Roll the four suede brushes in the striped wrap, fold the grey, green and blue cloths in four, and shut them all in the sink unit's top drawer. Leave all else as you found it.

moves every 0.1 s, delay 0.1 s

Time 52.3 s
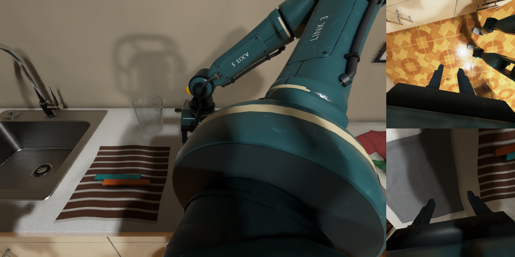C538 R510605361497600500400497507078e563498335 L407597247500600500591500460034e398540173 E435538

R527500516500517502500
R526500517500517503496
R525500518501516503500
R523500518501516503497
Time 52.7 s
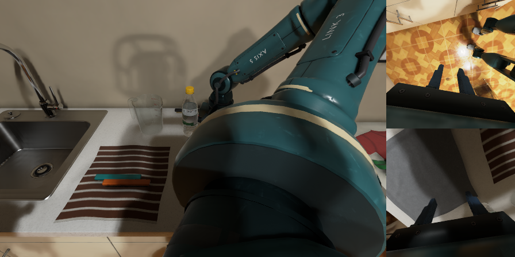C538 R523605369492600503407492536070e567498330 L407597247500600500591500460034e398540173 E435538

R521499518500516503500
R521499518500516503496
R519500518501516503500
R516500519501516503497
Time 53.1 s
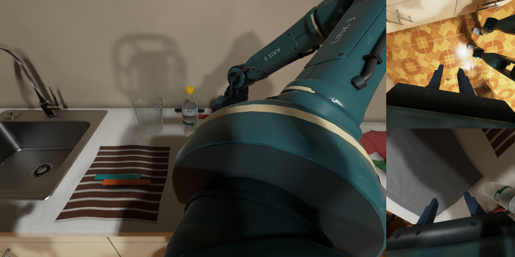C538 R531605376489599505417488555063e571500328 L407597247500600500591500460034e398540173 E435538

R513500520501516504500
R512500521501516504497
R510500521500515504500
R509501524500516505497
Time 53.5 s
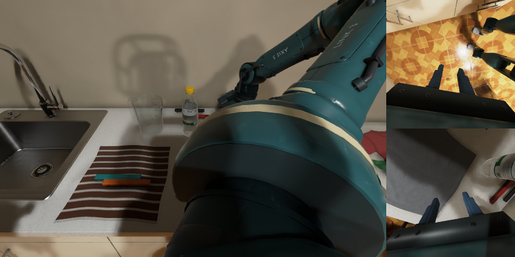C538 R538605387484598510437482575057e573503329 L407597247500600500591500460034e398540173 E435538

R508502526500517506500
R507503528500517507497
R506503529501516508500
R505503530501516507500
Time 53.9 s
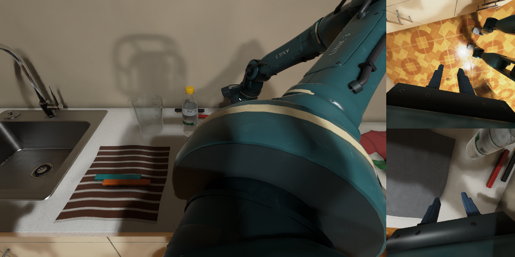C538 R541606399477596515460477589051e574509333 L407597247500600500591500460034e398540173 E435538

R504504530500516507500
R503505530501514507496
R501505530501512506500
R499504529501511505500
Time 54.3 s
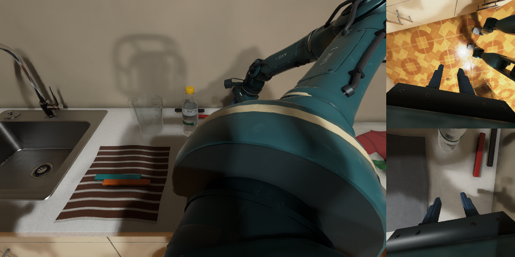C538 R542608411471594520480474595047e573517339 L407597247500600500591500460034e398540173 E435538

R496505528502509505500
R492507527503506504496
R484510527503505503500
R476512527502505503500
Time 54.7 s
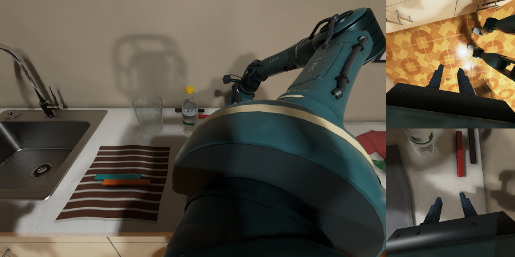C538 R539610423468591526494471595043e569525346 L407597247500600500591500460034e398540173 E435538

R471513525502504503500
R471512523503504502500
R476511518502503502500
R483508512501502502497
